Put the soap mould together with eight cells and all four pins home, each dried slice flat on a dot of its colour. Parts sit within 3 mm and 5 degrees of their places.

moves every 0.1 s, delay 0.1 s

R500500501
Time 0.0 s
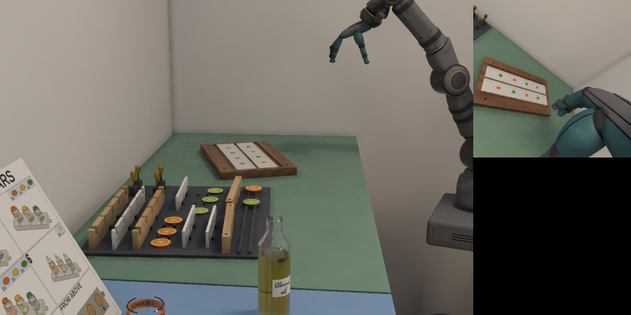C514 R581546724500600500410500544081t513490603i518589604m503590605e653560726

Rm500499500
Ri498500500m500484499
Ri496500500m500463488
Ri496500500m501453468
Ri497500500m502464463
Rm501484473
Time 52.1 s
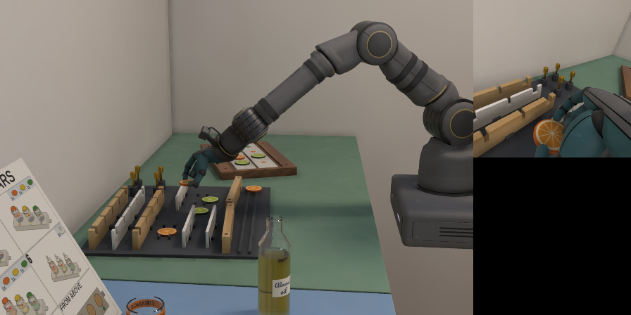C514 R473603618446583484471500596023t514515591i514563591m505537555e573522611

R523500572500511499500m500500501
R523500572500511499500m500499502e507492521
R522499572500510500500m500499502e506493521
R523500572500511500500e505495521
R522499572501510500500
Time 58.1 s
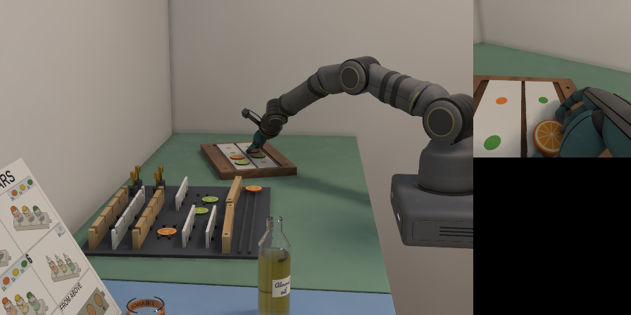C514 R512618750448583520536499593036t514506593i512573594m505536562e577547662

R489464465500499500500
R484469450500495499500
R482478443500490497500e500461470
R480487438500485495500e501466470
R479493434500482494500e502470470
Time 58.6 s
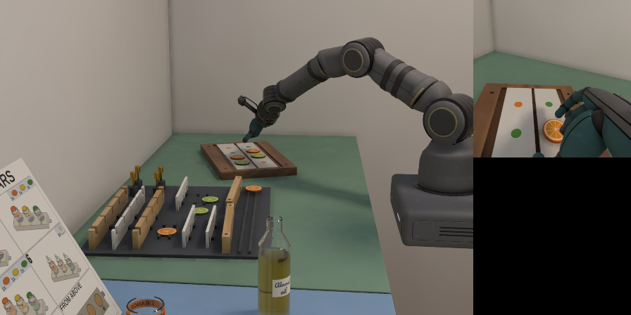C514 R507606735448584518531499595035t513507593i512572594m505536562e577533651

R477496430501482494500e500474468
R477498428501483495500
R477499427501485495500
R477499427500486496500
R476500427500486496500
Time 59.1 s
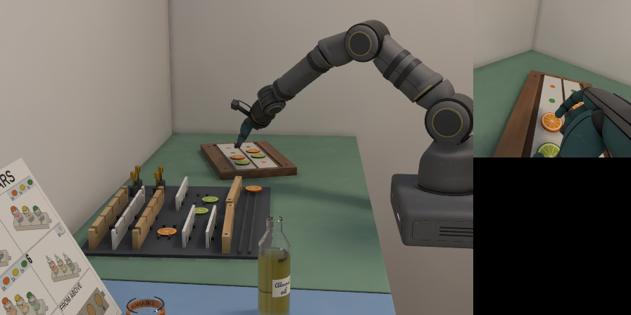C514 R499605708451587508508496600035t513507593i512572594m505536562e576524639

R476500427500486496500
R476500427501485495500
R476499427501485495500
R477500427501485495500e500495482
R477500427500486495500
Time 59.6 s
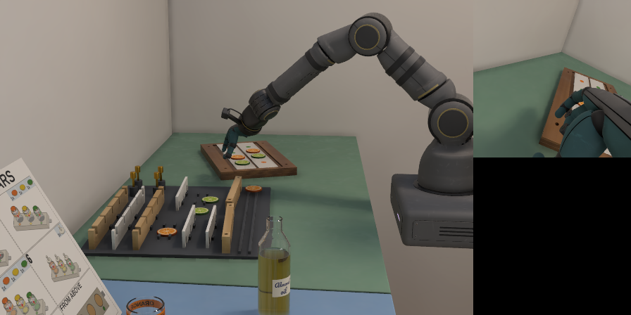C514 R490605679456590500489495599035t513507593i512572594m505536562e576521628

R477500427500486496500
R476500427500486496500
R476499427501486496500
R476499427501486496500
R476499427501486496500
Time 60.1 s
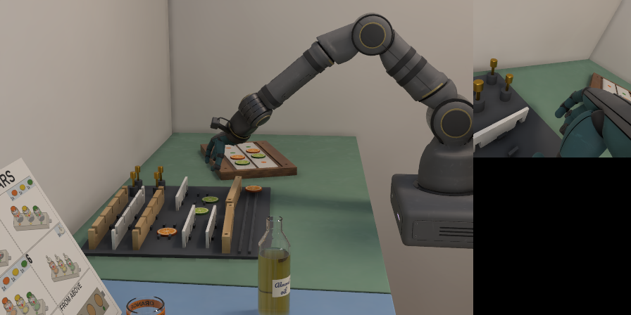C514 R481605650462592493470495595035t513507593i512572594m505536562e574521622

R476500428501486496500
R476500428501485495500
R476500427500485495500
R476500427500483495500e485520488
R476501428500482495500e484523488
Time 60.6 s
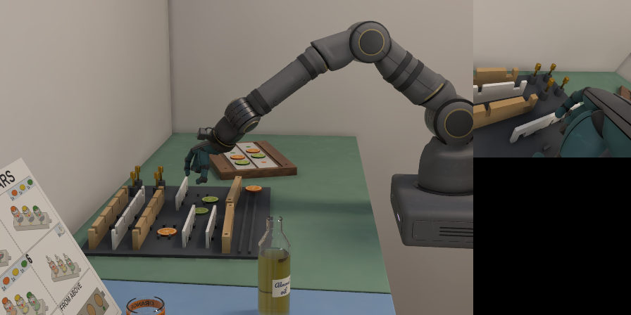C514 R472605622470594488452496588035t513507593i512572594m505536562e569527615

R477503431501482495500e483526487
R478505435501483495500
R480513439500488497500
R483520446
R488526461
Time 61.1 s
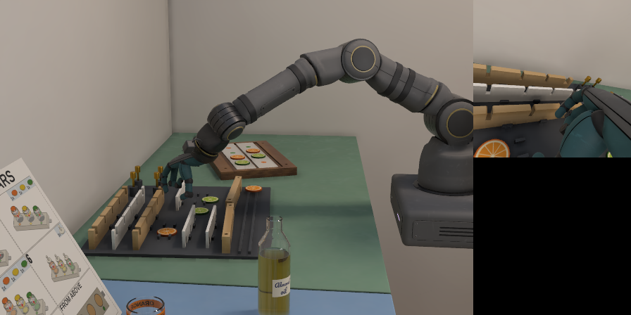C514 R463607595479596483434499575035t513507593i512572594m505536562e562539609

R494526478
R497519492
R500511499
hold
hold
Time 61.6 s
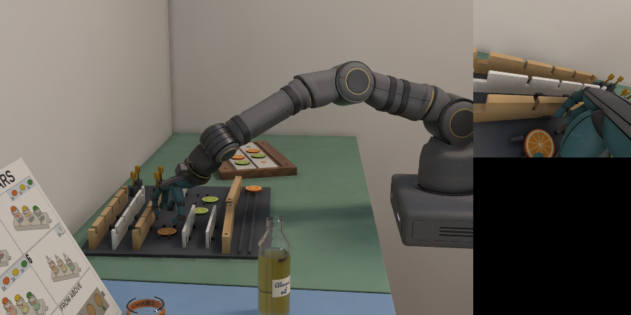C514 R461615587479596482433499574035t513507593i512572594m505536562e560545605

hold
R500499501
hold
R500503501
R500509501
R501514501499500500500
R501517501
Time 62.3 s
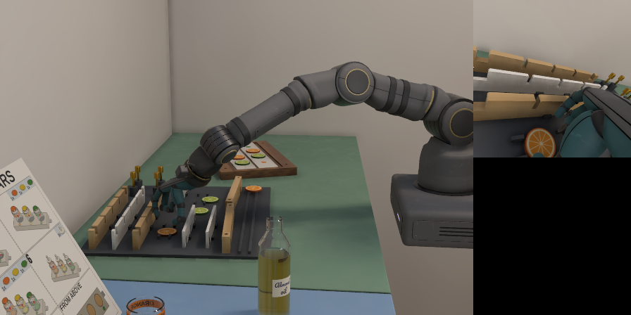C514 R461617587479596482433499574035t513507593i512572594m505536562e559546605

R501516501
R500515501
R500512501
hold
hold
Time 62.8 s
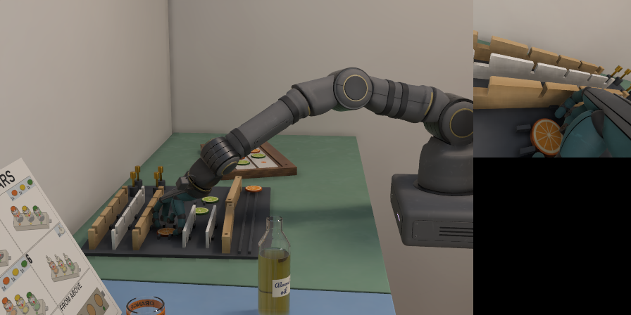C514 R461623587479596482433500574035t513507593i512572594m505536562e559549604

Rt501500500
Rt500506498i501495498
hold
hold
Ri500497499
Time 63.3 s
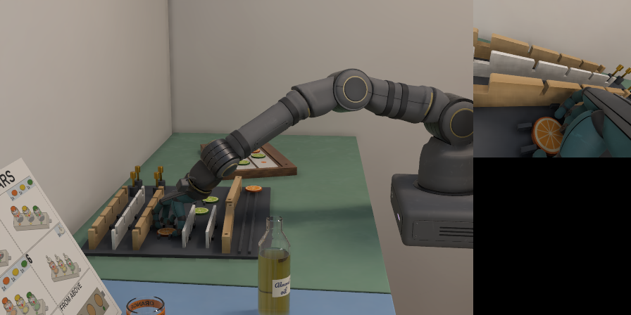C514 R461623587479596482433500574029t513511591i513568592m505536562e559549604

R500500501i501495499
Ri501495500
Rt500501500i501495500
Rt500502500i499500500
Rt500504499i500498499m500500499
